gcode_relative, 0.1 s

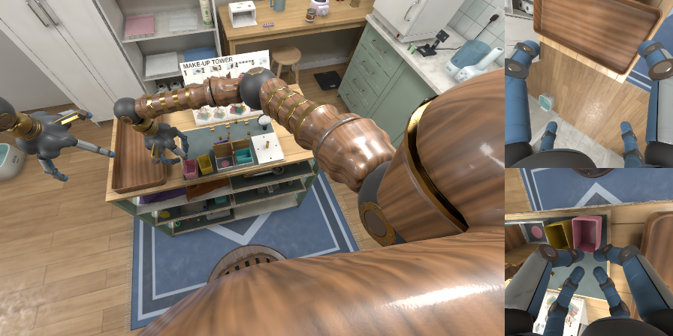R 630 66 971, -8 -27 -96, 86 47 -20, 29, tips 0 -24 179, 24 0 179, 0 25 179, -24 0 179. L 665 352 1161, 40 3 -91, -52 -81 -26, 195, tips 0 110 179, 110 0 179, 0 -110 179, -110 0 179. Camera 63 -23 1728, 44 -19 -88, -40 -91 0

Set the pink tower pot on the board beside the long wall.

T1 G91 G1 X0.2 Y0.4 Z-5.0 A0.0 B0.0 C0.0 S29.2
